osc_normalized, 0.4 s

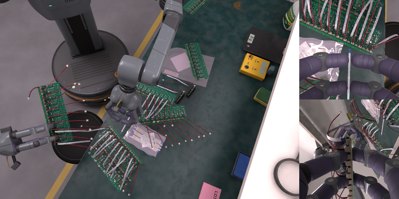R 735 -146 198, -1 99 -14, -41 -13 -90, 0, tips 22 -6 174, 22 9 175, -22 10 174, -22 -6 174. L 734 110 103, 28 -27 -92, -69 -73 0, 2, tips 22 12 156, 22 -10 155, -22 -11 155, -22 11 155. Camera 1043 115 1006, -36 13 -92, 32 95 1

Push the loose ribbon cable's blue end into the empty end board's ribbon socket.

[0.000, 0.001, 0.000, 0.000, 0.000, 0.000, 1.00, 0.000, 0.000, 0.000, 0.000, 0.000, 0.000, 0.000, 0.000, 0.000, 0.000, 0.000, 0.000, 0.006, -0.011, -0.327, 0.230, 0.243, -0.004, 0.84, 0.000, 0.007, 0.003, 0.000, -0.010, 0.003, 0.000, -0.007, 0.003, 0.000, 0.007, 0.003]
